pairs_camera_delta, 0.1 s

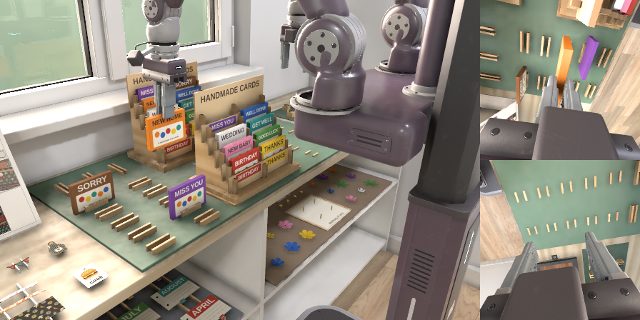R 173 -293 1292, -1 91 41, -76 -28 58, 70. L -171 -111 947, -4 92 39, 76 28 -58, 11. Base. Camera 1289, 1 -91 -42

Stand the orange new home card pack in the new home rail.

R: position x=+0 y=+0 z=+0 rotation rx=+0.0 ry=+0.0 rz=+0.1 | L: position x=+35 y=-24 z=-26 rotation rx=-0.2 ry=+0.2 rz=-0.5 grip=-11 | base forward=+0 left=+0 turn_left=+0.0
